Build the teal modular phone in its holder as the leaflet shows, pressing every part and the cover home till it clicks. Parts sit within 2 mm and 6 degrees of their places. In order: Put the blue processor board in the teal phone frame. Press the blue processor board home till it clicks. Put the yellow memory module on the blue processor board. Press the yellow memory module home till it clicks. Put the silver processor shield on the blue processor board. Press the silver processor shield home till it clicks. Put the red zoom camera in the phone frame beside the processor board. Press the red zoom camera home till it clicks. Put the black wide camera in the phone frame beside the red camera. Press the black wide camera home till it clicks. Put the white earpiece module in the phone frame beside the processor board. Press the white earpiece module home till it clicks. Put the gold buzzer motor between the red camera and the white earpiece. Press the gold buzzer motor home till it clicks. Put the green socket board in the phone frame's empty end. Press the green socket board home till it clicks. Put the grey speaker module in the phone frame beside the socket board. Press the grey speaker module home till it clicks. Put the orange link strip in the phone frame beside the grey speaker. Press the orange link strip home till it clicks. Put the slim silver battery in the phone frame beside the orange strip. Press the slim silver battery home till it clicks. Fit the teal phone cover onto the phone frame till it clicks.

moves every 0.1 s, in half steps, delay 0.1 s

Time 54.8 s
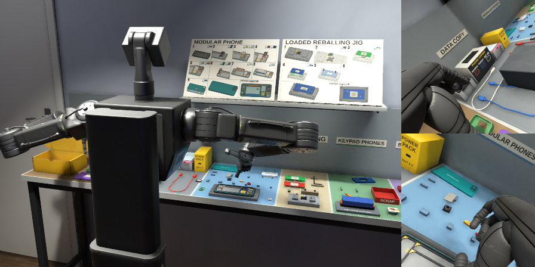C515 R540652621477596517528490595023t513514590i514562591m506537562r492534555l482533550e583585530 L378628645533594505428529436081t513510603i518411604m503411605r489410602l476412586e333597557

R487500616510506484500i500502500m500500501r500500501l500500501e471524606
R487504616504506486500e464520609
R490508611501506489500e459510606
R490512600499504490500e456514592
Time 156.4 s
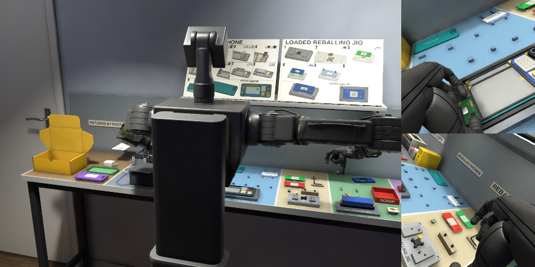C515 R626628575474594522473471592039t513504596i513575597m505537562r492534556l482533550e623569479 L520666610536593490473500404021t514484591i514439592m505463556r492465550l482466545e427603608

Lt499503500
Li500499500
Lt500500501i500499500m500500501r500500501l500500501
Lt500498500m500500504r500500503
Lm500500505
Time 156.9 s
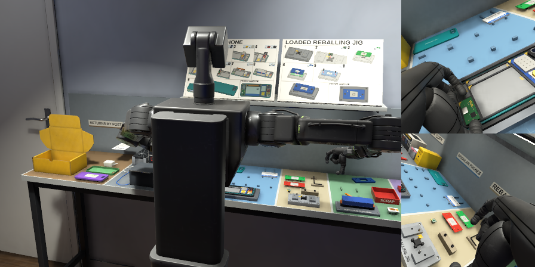C515 R626628575474594522473471592039t513504596i513575597m505537562r492534556l482533550e623569479 L520666610536593490473500404024t513487591i513437592m505463556r492465550l482466545e427603608

Lr500500503l500500501
Ll500500501
Lt500503500i500496500m500500501r500500502l500500501
L497492499t499508503i499491503m500500501l500500501
L497484499t499510505i499489505l500500501
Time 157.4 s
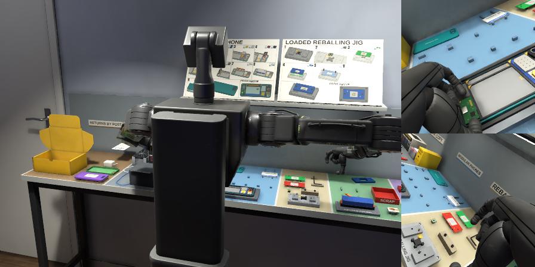C515 R626628575474594522473471592039t513504596i513575597m505537562r492534556l482533550e623569479 L520666610536593490473500404024t513485591i513436592m505463561r492466554l482466547e427603608

L497480499m500500501r500501501l500500501
L497478497498500501500t500505503l501501503
L495482491496502499500
L493486484494504500500
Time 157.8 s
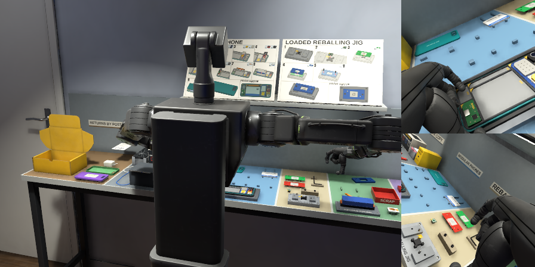C515 R626628575474594522473471592039t513504596i513575597m505537562r492534556l482533550e623569479 L520663610536593490473500404039t512495596i512425597m505463562r492466555l482466548e427602608

L488492477490504503500
L486494471489504504500e497486503
L488498470489504504500
L489500474490504503500
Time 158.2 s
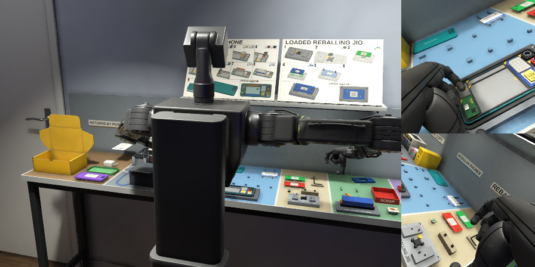C515 R626628575474594522473471592039t513504596i513575597m505537562r492534556l482533550e623569479 L519661606534593485471495404040t513496596i512425597m505463562r492467555l482467550e426600609

L491502480492504502500
L491504484
hold
L496502495
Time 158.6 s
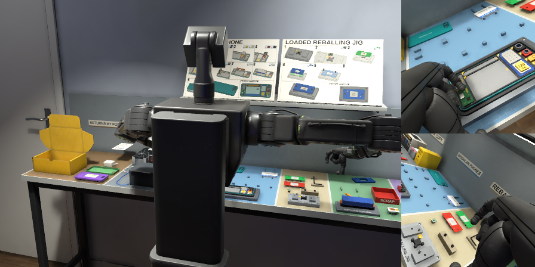C515 R626628575474594522473471592039t513504596i513575597m505537562r492534556l482533550e623569479 L517661602532592479469490406040t513496596i512425597m505463562r492467555l482467550e425599609

hold
hold
hold
L496506499
L496512499
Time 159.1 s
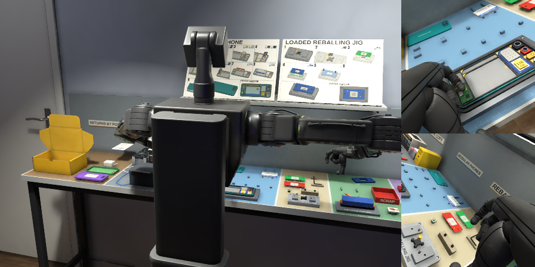C515 R626628575474594522473471592039t513504596i513575597m505537562r492534556l482533550e623569479 L517662602532592479469489406040t513496596i512425597m505463562r492467555l482467550e425600609

L496518499
L497518499
L499520496498500501500i500500501
L499522496
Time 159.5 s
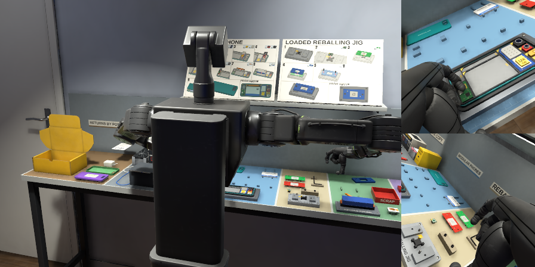C515 R626628575475594522473471592039t513504596i513575597m505537562r492534556l482533550e623569479 L517664602533592480469490405039t513496596i513426596m505463562r492467555l482467550e425601608

hold
Li499499503
Li498498504
hold
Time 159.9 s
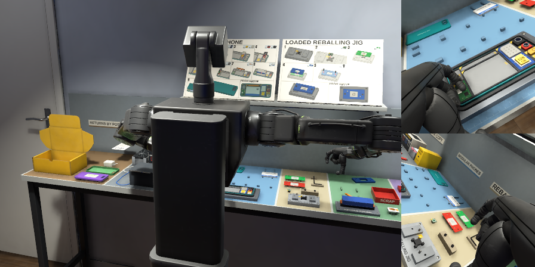C515 R626628575474594522473471592039t513504596i513575597m505537562r492534556l482533550e623569480 L517665602533592480469491405039t513496596i514427596m505463562r492467555l482467550e425602608

Li497497503
L499512496t500497497i498502498
L497494497t500491494i499508495
L494474502t501488495i500511496e496478508
L485450518500500500500t501489496i500512497e484460507
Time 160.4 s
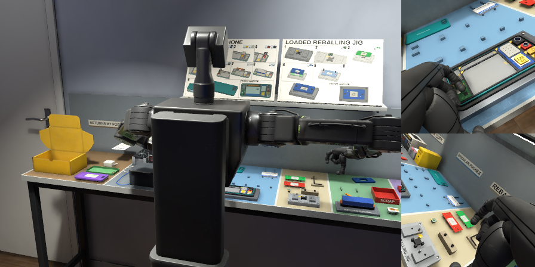C515 R626629575474594522473471592039t513504596i513575597m505537562r492534556l482533550e623569479 L517664602532592479469490406031t513491593i513431593m505463562r492467555l482467550e425602608

L473442538508498499500i501506499e470450504
L458452564515498501500i501505500
L446470587520496504500t500499500i500504500
L440484601521496506500i500503500
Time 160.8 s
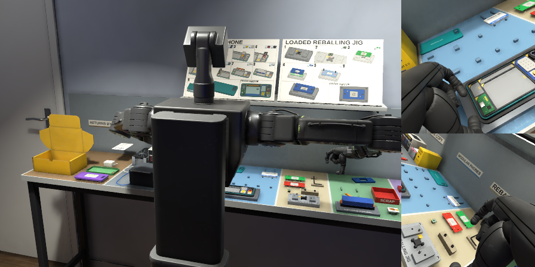C515 R626628575474594522473471592039t513504596i513575597m505537562r492534556l482533550e623569479 L513656608532593483469494405019t514483590i514440591m505463562r492467555l482467550e420594608

L438492606517496507500t500498500
L438498606511498509500t500497500
L439500604506498511500i500503499l500500499e477464493
L442506594501498510500i500501500l499500500e487466498
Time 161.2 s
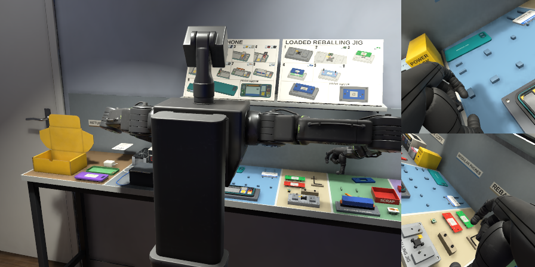C515 R626628575474594522473471592039t513504596i513575597m505537562r492534556l482533550e623569479 L501655630528596494471502404015t514480590i514442592m505463562r492467555l482467550e412588605

L451514581499498511500i500502500l500500499
L463526560t501499500i500499500l500500501
L477532539499500504500i500499500
L487526517
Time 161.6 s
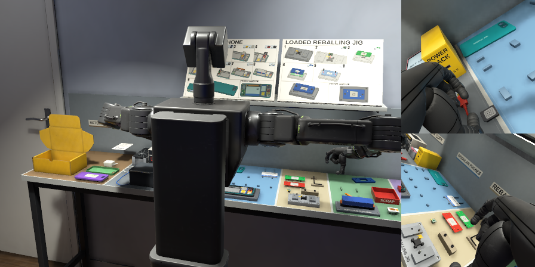C515 R626628575475594522473471592039t513504596i513575597m505537562r492534556l482533550e623569479 L493658644522597494472500404013t514479590i514444591m505463562r492467555l482467550e410584605

hold
hold
hold
L511510496
L523524493
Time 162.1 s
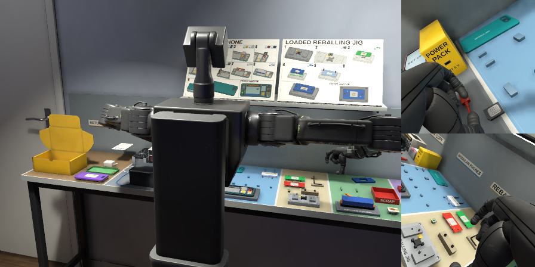C515 R626628575475594522473471592039t513504596i513575597m505537562r492534556l482533550e623569479 L492660645522597493472500404013t514478590i514443591m505463562r492467555l482467550e411585605

L529538491
L528544489
L516542493
L506534494
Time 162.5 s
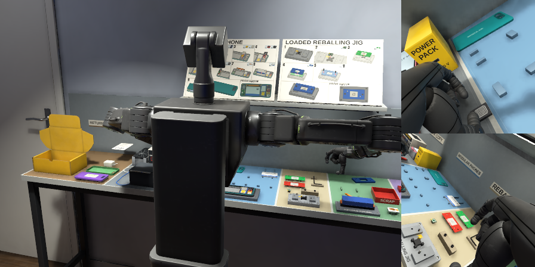C515 R626628575475594522473471592039t513504596i513575597m505537562r492534556l482533550e623569479 L497666644522597493472500404013t514478590i514443591m505463562r492467555l482467550e415590607

L501520497
L499510496
L497502499
hold
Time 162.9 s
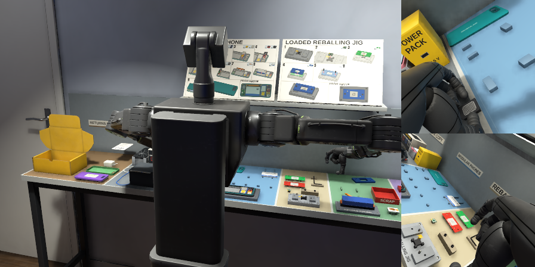C515 R626628575475594522473471592039t513504596i513575597m505537562r492534556l482533550e623569479 L498671643522597493472500404013t514478590i514443591m505463562r492467555l482467550e417593607

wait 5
L496498501t500495500i500505500
hold
hold
L497500499i501505500
